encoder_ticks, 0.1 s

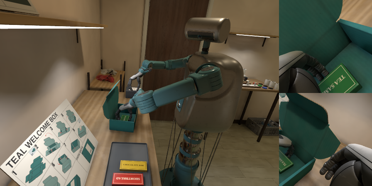R joints 60 56 -62 115 65 -55 42, 469 -156 173, -12 32 -94, 94 35 0, 28, tips 15 25 124, 21 69 126, 4 69 125. L joints 70 18 -100 94 27 -76 96, 488 44 22, 0 0 -100, -100 -9 0, 61, tips 16 -7 124, 21 -83 125, 4 -83 125. Torso joints 375. Base. Camera 245 977 611, 15 -92 -38, -98 -19 7
2734,2684,1339,3360,2790,1417,2529,28,15,25,124,21,69,126,4,69,125,2845,2258,915,3118,2350,1184,3142,61,16,-7,124,21,-83,125,4,-83,125,375,0,0,2048

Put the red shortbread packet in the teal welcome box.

2734,2684,1339,3360,2790,1416,2529,29,15,25,124,21,69,125,4,69,125,2846,2255,915,3115,2355,1182,3138,67,16,-5,124,21,-87,125,4,-88,125,375,0,0,2048
